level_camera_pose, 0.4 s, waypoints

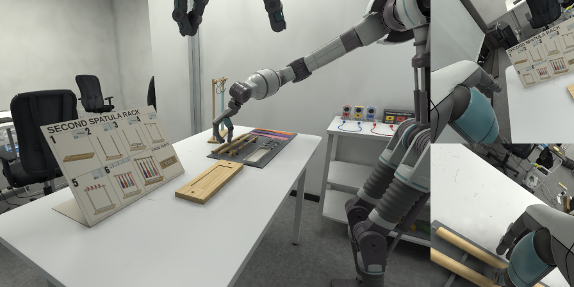R 48 368 1223, 17 98 -10, -84 20 50, 24, tips 22 36 153, 30 80 155, 6 81 155. L 26 -63 431, 0 100 0, 96 0 -28, 119, tips 21 13 152, 30 -130 154, 6 -130 154. Base. Camera 420, 0 30 95, 100 1 0
R512592556517598490416520550024t500500500i500500500m500500500 L506484358500600500596500472119t500500500i500500500m500500500 B500500500

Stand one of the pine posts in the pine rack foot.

R512598556517598490416520550024m500499500
